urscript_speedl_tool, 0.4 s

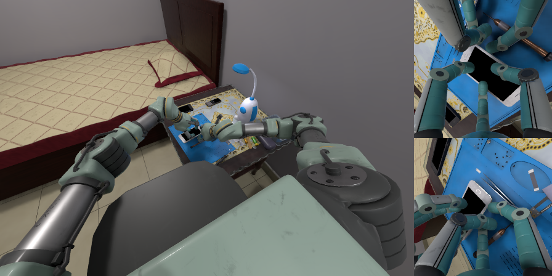R -29 575 492, -43 71 56, 43 70 -56, 19, tips 0 16 125, 15 9 146, -16 9 147. L -80 567 502, 36 89 26, 14 23 -96, 33, tips 0 24 146, 22 -12 146, -22 -13 146. Camera 598, 0 78 62, 100 0 0

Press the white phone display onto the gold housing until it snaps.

speedl(in_tool([0.000, 0.000, 0.000, 0.00, 0.00, 0.00]), a=5) # right
rq_move(228) # right
set_thumb([0.000, 0.001, -0.005]) # right
set_index([0.000, 0.000, 0.000]) # right
set_middle([0.012, -0.002, -0.001]) # right
speedl(in_tool([0.002, 0.001, 0.000, 0.00, 0.00, 0.00]), a=5) # left
rq_move(189) # left
set_thumb([0.000, 0.005, 0.003]) # left
set_index([0.000, 0.000, 0.000]) # left
set_middle([0.000, 0.000, 0.000]) # left
